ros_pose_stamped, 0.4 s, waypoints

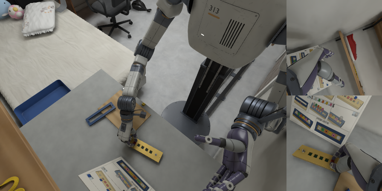R 532 -77 811, -9 39 -92, 98 21 0, 2, tips 16 35 124, 16 58 125, 7 45 64, -10 42 57, -21 42 52. L 525 192 1257, 79 -59 14, -61 -75 26, 96, tips 15 12 123, 21 -106 124, 4 -106 125, -13 -107 122, -28 -104 102. Base. Camera 652 135 1642, -37 -38 -85, -68 73 -3
right_pose: {position: {x: 0.5321, y: -0.0765, z: 0.8110}, orientation: {x: -0.614, y: -0.763, z: -0.128, w: 0.159}}
right_gripper: {position: 0.0015}
right_thumb: {thumb_x: 0.0161, thumb_y: 0.0349, thumb_z: 0.1235}
right_index: {index_x: 0.0159, index_y: 0.0583, index_z: 0.1248}
right_middle: {middle_x: 0.0067, middle_y: 0.0445, middle_z: 0.0642}
right_ring: {ring_x: -0.0099, ring_y: 0.0425, ring_z: 0.0572}
right_little: {little_x: -0.0215, little_y: 0.0416, little_z: 0.0519}
left_pose: {position: {x: 0.5251, y: 0.1915, z: 1.2570}, orientation: {x: 0.644, y: -0.121, z: 0.678, w: 0.332}}
left_gripper: {position: 0.0960}
left_thumb: {thumb_x: 0.0150, thumb_y: 0.0120, thumb_z: 0.1231}
left_index: {index_x: 0.0211, index_y: -0.1056, index_z: 0.1242}
left_middle: {middle_x: 0.0040, middle_y: -0.1062, middle_z: 0.1253}
left_ring: {ring_x: -0.0126, ring_y: -0.1069, ring_z: 0.1215}
left_little: {little_x: -0.0282, little_y: -0.1044, little_z: 0.1022}
base: {forward: 0.0000, left: 0.0000, turn_left: 0.000}

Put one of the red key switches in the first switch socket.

right_pose: {position: {x: 0.5321, y: -0.0765, z: 0.8110}, orientation: {x: -0.614, y: -0.763, z: -0.127, w: 0.159}}
right_gripper: {position: 0.0046}
right_thumb: {thumb_x: 0.0160, thumb_y: 0.0324, thumb_z: 0.1236}
right_index: {index_x: 0.0158, index_y: 0.0611, index_z: 0.1249}
right_middle: {middle_x: 0.0067, middle_y: 0.0442, middle_z: 0.0646}
right_ring: {ring_x: -0.0095, ring_y: 0.0428, ring_z: 0.0575}
right_little: {little_x: -0.0211, little_y: 0.0416, little_z: 0.0518}
left_pose: {position: {x: 0.5255, y: 0.1914, z: 1.2570}, orientation: {x: 0.644, y: -0.121, z: 0.678, w: 0.332}}
base: {forward: -0.0001, left: 0.0000, turn_left: 0.000}
